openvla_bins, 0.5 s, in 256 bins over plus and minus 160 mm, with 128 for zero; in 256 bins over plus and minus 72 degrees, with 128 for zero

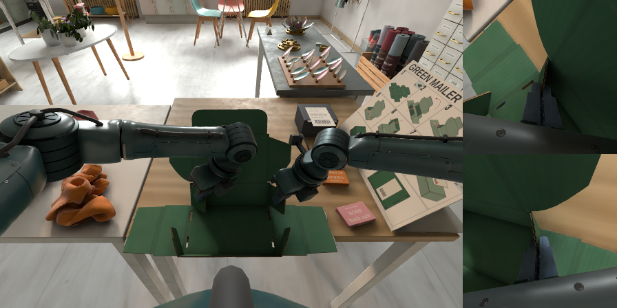R 120 112 575, -30 58 76, 88 -13 45, 2. L -77 106 577, -44 61 66, 72 -20 67, 2. Base. Head 0 43. Camera 528, 0 -73 -68

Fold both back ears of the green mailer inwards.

117 129 125 128 160 137 1 121 130 124 129 152 135 1 128 128 128 128 128
